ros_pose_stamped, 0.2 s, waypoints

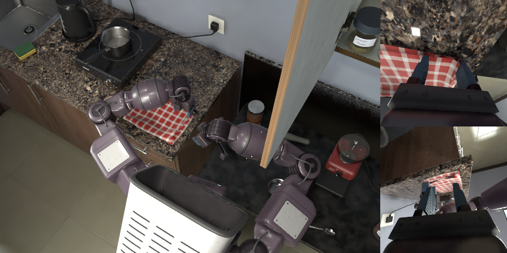R 569 160 1041, 9 52 -85, -99 17 0, 40. L 701 336 934, 0 0 -100, 1 -100 0, 60. Camera -91 -282 2383, 43 32 -85, 54 -84 -5
right_pose: {position: {x: 0.5690, y: 0.1601, z: 1.0410}, orientation: {x: -0.620, y: 0.735, z: 0.175, w: 0.212}}
right_gripper: {position: 0.0397}
left_pose: {position: {x: 0.7007, y: 0.3364, z: 0.9340}, orientation: {x: 1.000, y: 0.004, z: -0.001, w: 0.000}}
left_gripper: {position: 0.0597}

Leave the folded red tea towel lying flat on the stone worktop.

right_pose: {position: {x: 0.5687, y: 0.1603, z: 1.0412}, orientation: {x: -0.620, y: 0.735, z: 0.175, w: 0.212}}
left_pose: {position: {x: 0.7005, y: 0.3407, z: 0.9341}, orientation: {x: 1.000, y: 0.004, z: -0.001, w: 0.000}}
